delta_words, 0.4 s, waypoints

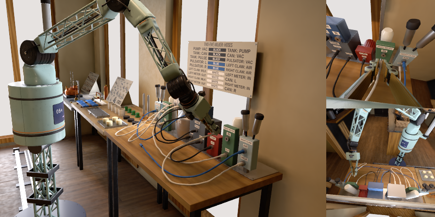R 268 428 1313, 58 71 41, 56 2 -83, 14. Base. Camera 639, 1 24 97, 100 -2 0

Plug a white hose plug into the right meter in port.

R right 18 down 40 tipnear 1 cw 4 close 14 B500500500
